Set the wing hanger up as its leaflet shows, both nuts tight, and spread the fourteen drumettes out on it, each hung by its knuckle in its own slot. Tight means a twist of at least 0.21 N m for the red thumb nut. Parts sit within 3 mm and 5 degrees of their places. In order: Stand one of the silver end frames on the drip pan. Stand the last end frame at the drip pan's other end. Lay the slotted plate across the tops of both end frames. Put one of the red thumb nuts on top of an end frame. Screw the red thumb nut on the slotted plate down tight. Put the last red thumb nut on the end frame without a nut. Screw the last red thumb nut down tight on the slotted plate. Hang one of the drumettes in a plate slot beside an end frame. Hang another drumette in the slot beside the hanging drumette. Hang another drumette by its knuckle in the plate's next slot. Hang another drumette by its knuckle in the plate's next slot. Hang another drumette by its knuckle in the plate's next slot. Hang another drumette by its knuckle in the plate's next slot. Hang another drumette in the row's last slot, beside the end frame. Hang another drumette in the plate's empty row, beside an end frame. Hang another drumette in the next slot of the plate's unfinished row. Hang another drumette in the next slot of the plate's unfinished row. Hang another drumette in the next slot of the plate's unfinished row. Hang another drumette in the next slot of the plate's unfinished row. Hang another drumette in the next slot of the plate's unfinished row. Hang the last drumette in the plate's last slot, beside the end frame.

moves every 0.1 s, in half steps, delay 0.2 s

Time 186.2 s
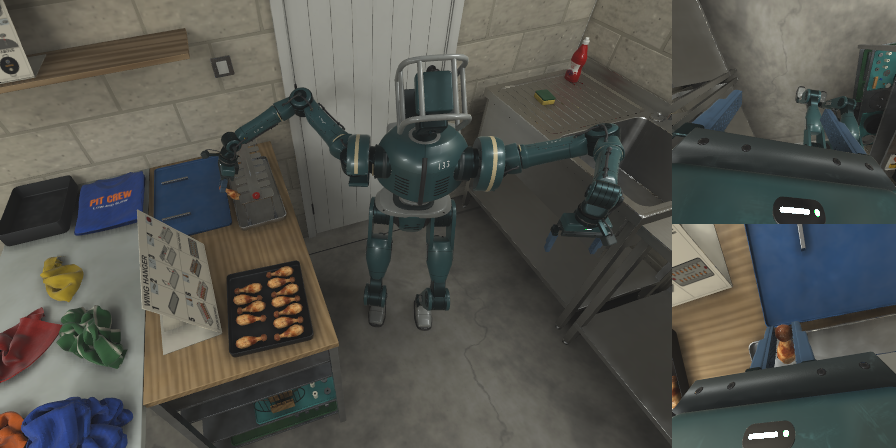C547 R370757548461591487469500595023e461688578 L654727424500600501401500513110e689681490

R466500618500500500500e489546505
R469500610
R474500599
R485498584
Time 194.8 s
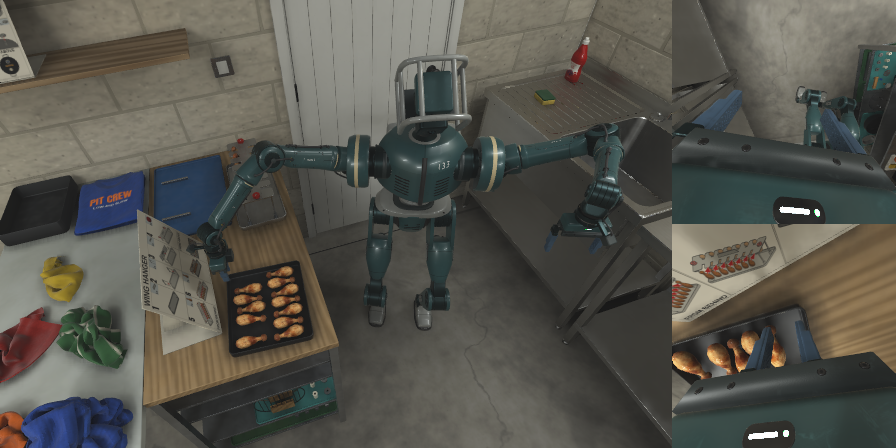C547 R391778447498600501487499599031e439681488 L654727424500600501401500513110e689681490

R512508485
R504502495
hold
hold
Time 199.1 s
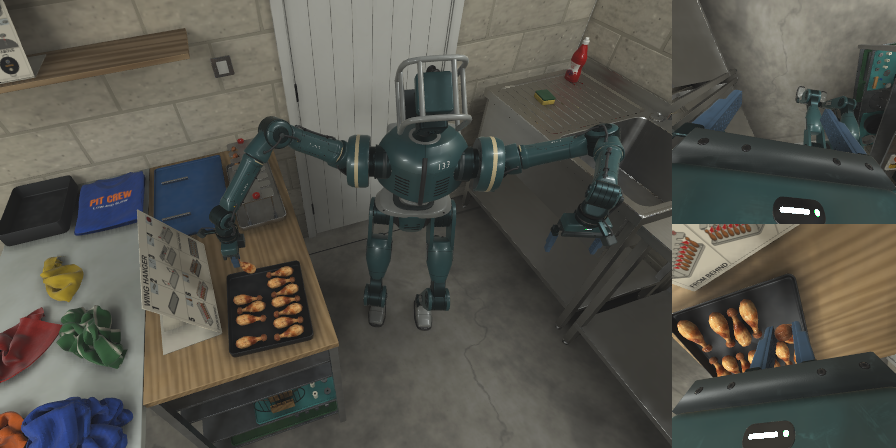C547 R399759459494600498484501599023e447661502 L654727424500600501401500513110e689681490

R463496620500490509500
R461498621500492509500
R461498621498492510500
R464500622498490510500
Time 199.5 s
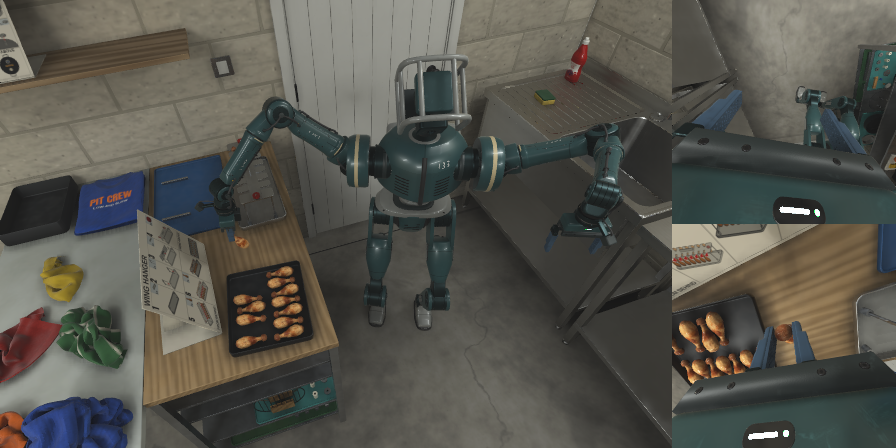C547 R391757485489599497478501597023e448657519 L654727424500600501401500513110e689681490

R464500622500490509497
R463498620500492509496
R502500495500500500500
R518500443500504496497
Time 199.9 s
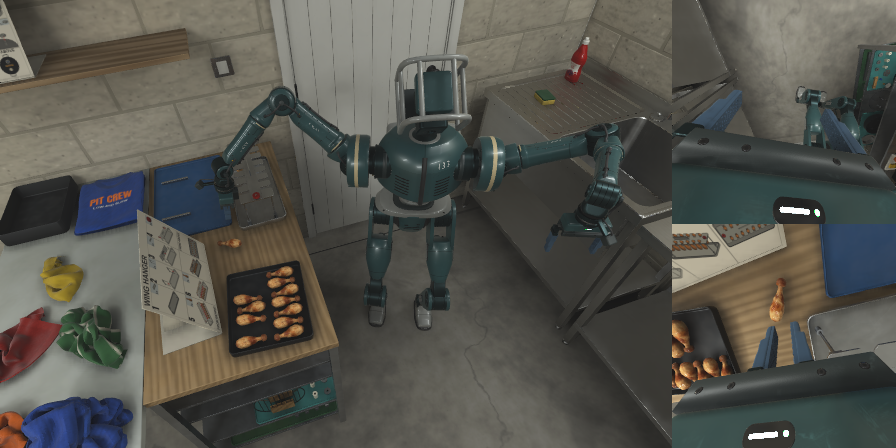C547 R383757511482598494471500596018e450659536 L654727424500600501401500513110e689681490

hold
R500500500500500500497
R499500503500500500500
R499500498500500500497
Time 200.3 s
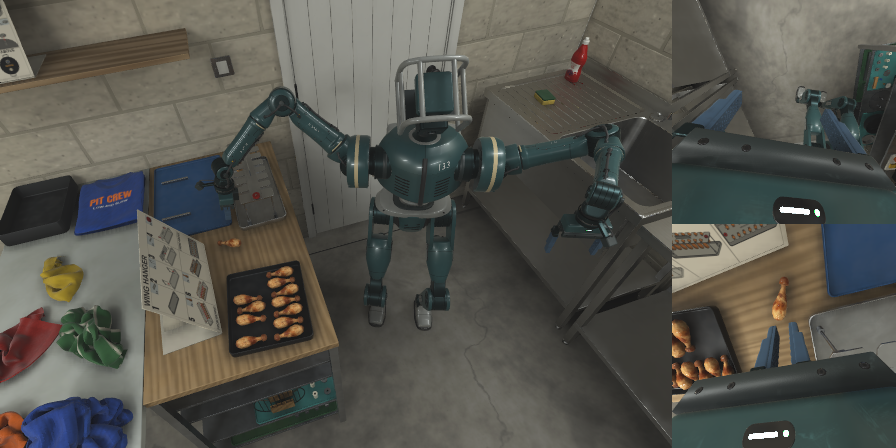C547 R385757504484599494472501596012e449658532 L654727424500600501401500513110e689681490

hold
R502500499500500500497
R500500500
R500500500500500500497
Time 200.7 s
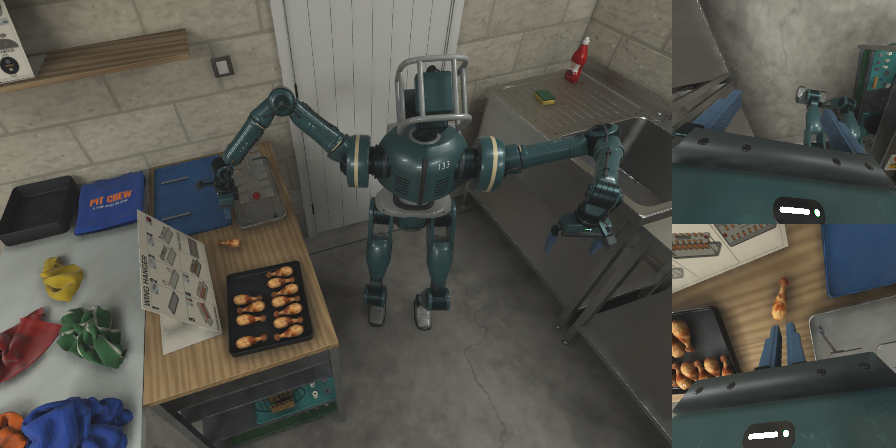C547 R385757504484599494472501596001e449658532 L654727424500600501401500513110e689681490

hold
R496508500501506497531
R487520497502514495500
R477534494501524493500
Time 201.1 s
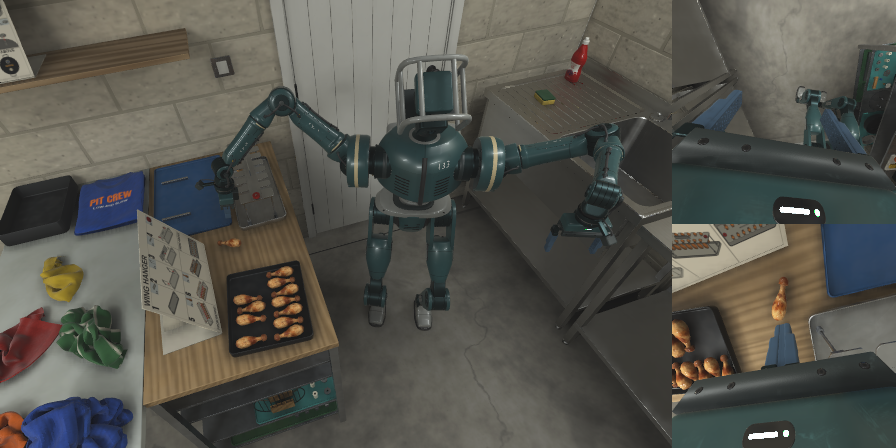C547 R385758504485599495475501597002e449659532 L654727424500600501401500513110e689681490

R468546494503530492500
R463556494503532489500
R460564491501530488500
R461564493501524488500
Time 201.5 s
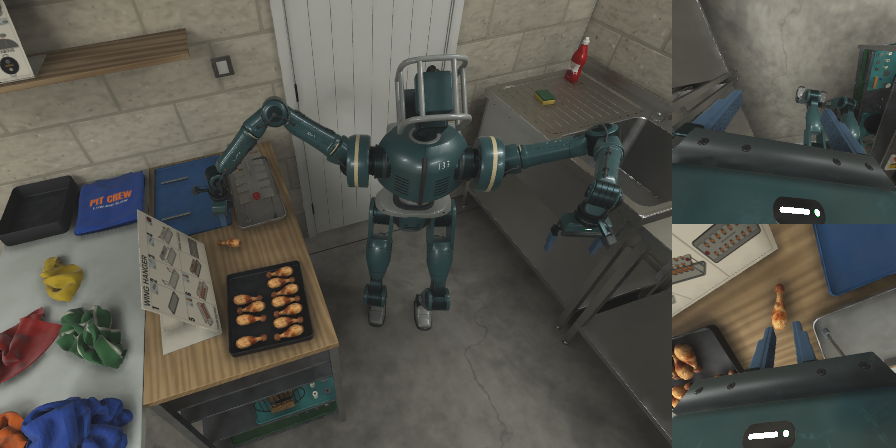C547 R379767502491600499494500600031e440668525 L654727424500600501401500513110e689681490

R465558493500520491500
R470546495499516494500
R479534498499512494500
R487520497
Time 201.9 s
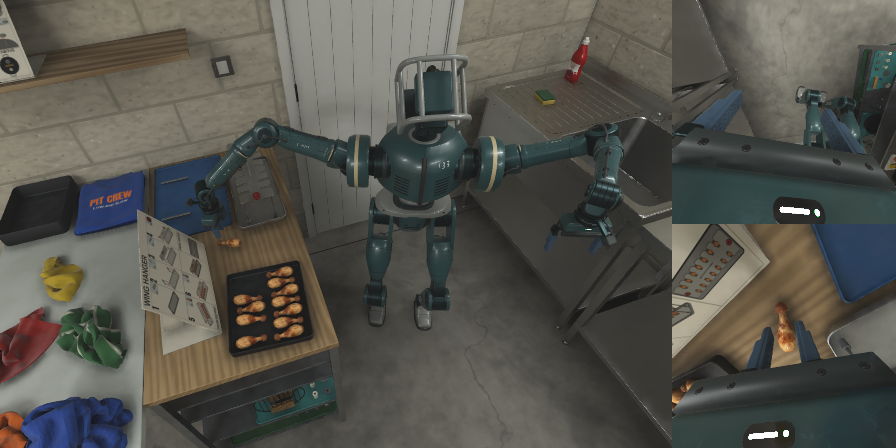C547 R371779501498600500510500600031e432683522 L653727424500600501401500513110e689681490

R495508498500502500500
hold
R500500500
hold
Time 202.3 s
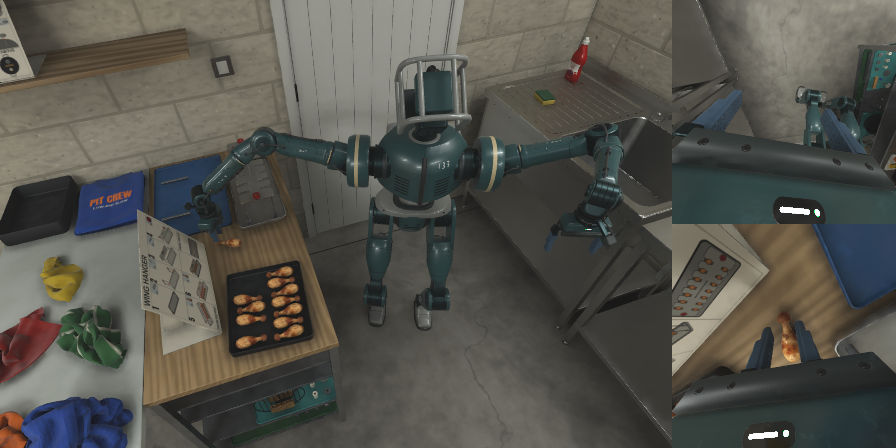C547 R370782501500600500513500599031e431688521 L654727424500600501401500513110e689681490

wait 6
R501498497
hold
R500500500
hold
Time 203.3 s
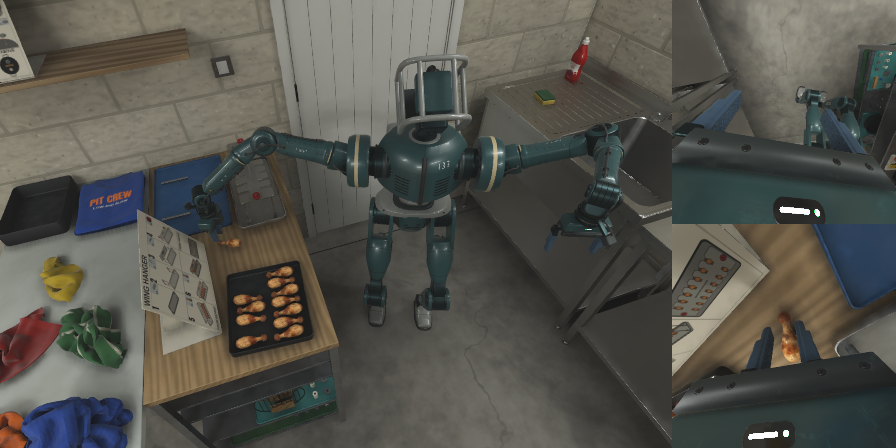C547 R370782500500600500513500599031e431687521 L654727424500600501401500513110e689681490

R500504500
R500518500
R499536503
R499544503
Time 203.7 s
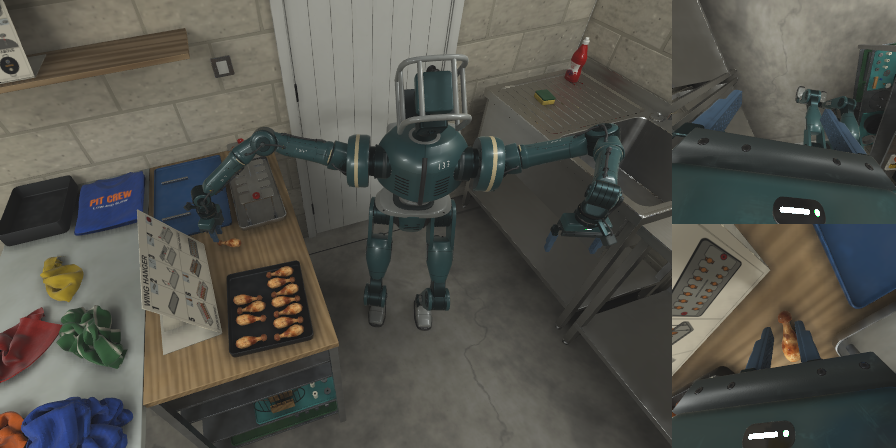C547 R370783501500600500513500599031e430689521 L654727424500600501401500513110e689681490

R498540501
R500530500
R500522500
R499510498
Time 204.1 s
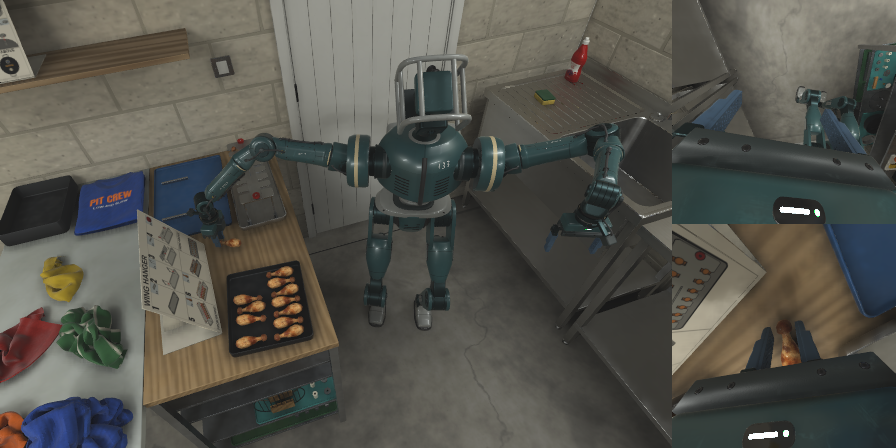C547 R370792501500600500513500599031e429695522 L654727424500600501401500513110e689681490

hold
hold
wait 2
R500500500500500500497
R500500500500500500496
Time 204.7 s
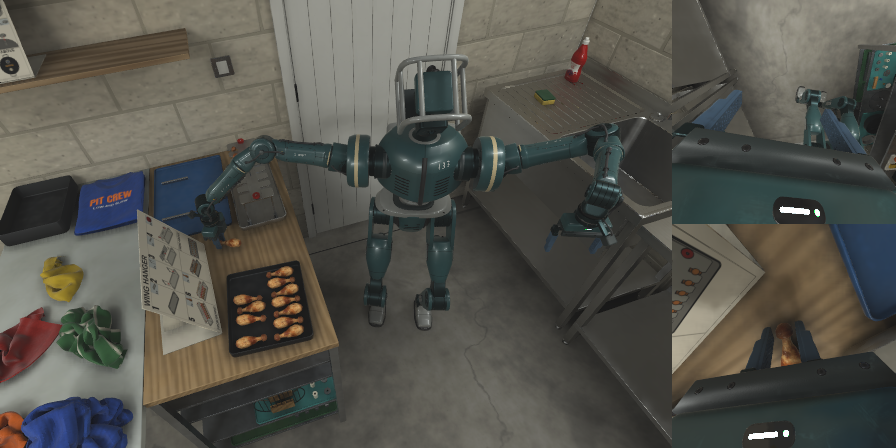C547 R370793501500600500513500599031e429696522 L654727424500600501401500513110e689681490

hold
R500500500500500500497
hold
R500500500500500500497
